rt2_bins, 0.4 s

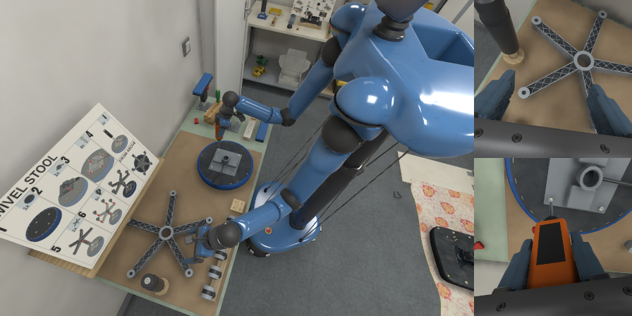R 510 -83 243, 20 6 -98, -29 96 0, 46. L 470 514 260, 63 13 -77, 21 -98 0, 94. Base. Camera 310 678 1129, 7 -57 -82, -97 -22 7

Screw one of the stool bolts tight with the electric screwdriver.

0 128 129 115 128 128 128 156 128 128 128 128 128 128 0 128 128 128
